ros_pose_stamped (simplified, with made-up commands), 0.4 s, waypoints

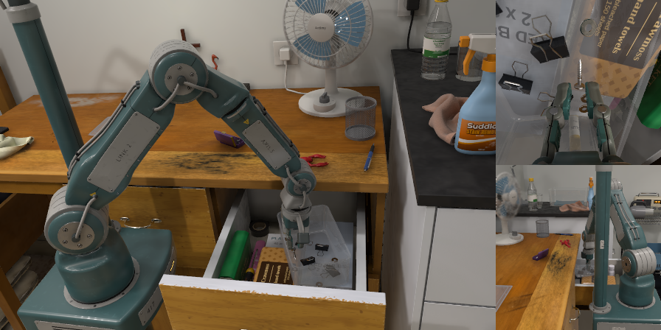R 423 216 779, -8 1 -100, -94 -33 8, 14. Camera 559 -594 1514, -23 82 -51, 97 21 -11
pose: {position: {x: 0.4234, y: 0.2159, z: 0.7793}, orientation: {x: 0.816, y: -0.577, z: -0.038, w: 0.020}}
gripper: {position: 0.0140}

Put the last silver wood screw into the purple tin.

pose: {position: {x: 0.4227, y: 0.2168, z: 0.7576}, orientation: {x: 0.816, y: -0.576, z: -0.040, w: 0.014}}
